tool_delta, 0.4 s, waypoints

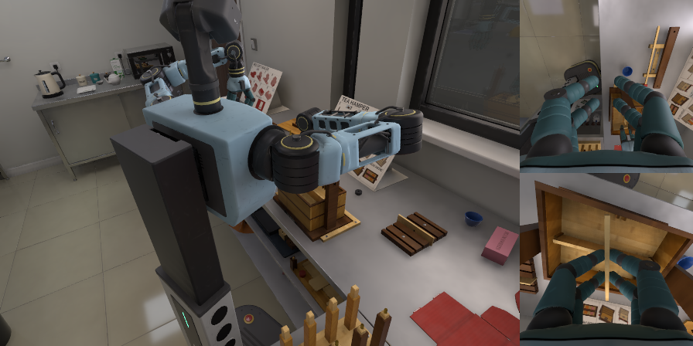R 129 592 859, 1 100 1, -69 0 73, 0, tips 18 -7 130, 19 9 130, -19 8 130, -19 -7 130. L -108 410 1103, 0 100 0, 89 0 45, 20, tips 19 18 131, 19 -18 131, -19 -18 131, -19 18 131. Base. Camera 753, -5 54 84, 100 9 0

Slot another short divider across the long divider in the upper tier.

R499500511500500531500t500523485i500463471m500463471r500536471 L500500500500500500499i500500500m500500500r500501500 B500500500
